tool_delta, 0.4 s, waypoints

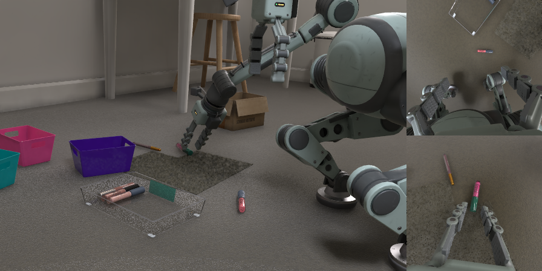R -14 351 1239, -32 82 48, 88 6 48, 36. L 125 95 829, 0 100 0, -21 0 98, 116. Camera 391, 1 25 97, 100 -5 0

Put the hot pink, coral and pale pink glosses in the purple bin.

R500499520500500500500 L500500500
